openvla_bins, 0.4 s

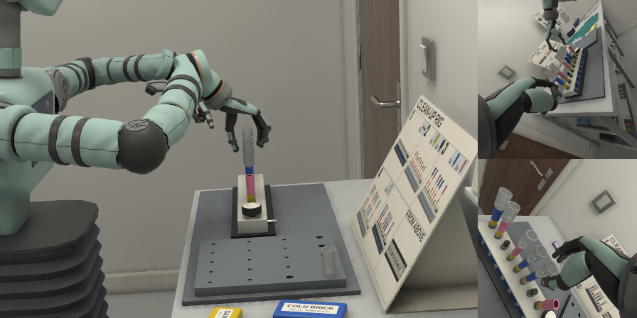R 19 -31 1679, 14 95 27, 94 -21 26, 40, tips 13 13 105, 20 66 106, 6 65 105. L -89 -78 1994, 23 97 5, -60 10 79, 0, tips 28 -65 80, 24 -92 102, 5 -34 53. Base. Camera 576, -7 -96 -26

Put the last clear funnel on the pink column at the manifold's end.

141 127 86 128 128 128 138 127 128 128 128 128 128 128 128 128 128 128 128 128 128 128 0 128 128 128 128 128 128 128 128 128 128 128 128
